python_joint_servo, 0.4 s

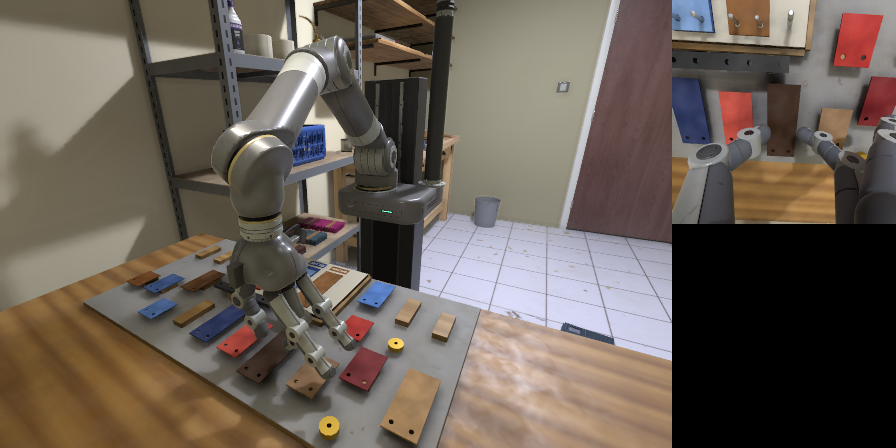R joints -3 46 14 72 -33 74 -92, 714 137 64, -1 -1 -100, -1 100 -1, 35, tips 0 -30 176, 30 122 159, 0 28 178, -30 122 159. Torso joints 662. Base. Camera 1014 457 408, -79 -51 -35, -53 85 -3
arm.servo_j([-0.057, 0.810, 0.252, 1.264, -0.570, 1.296, -1.614])
arm.gripper.move(0.035)
arm.move_thumb(0.000, -0.030, 0.176)
arm.move_index(0.030, 0.122, 0.159)
arm.move_middle(0.000, 0.028, 0.178)
arm.move_ring(-0.030, 0.122, 0.159)
torso.move(0.662)
base.move(0.000, 0.000, 0.000)

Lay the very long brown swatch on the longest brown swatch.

arm.servo_j([-0.055, 0.814, 0.253, 1.278, -0.564, 1.264, -1.601])
arm.move_thumb(0.000, -0.030, 0.175)
arm.move_index(0.030, 0.125, 0.157)
arm.move_middle(0.000, 0.029, 0.178)
arm.move_ring(-0.030, 0.125, 0.157)
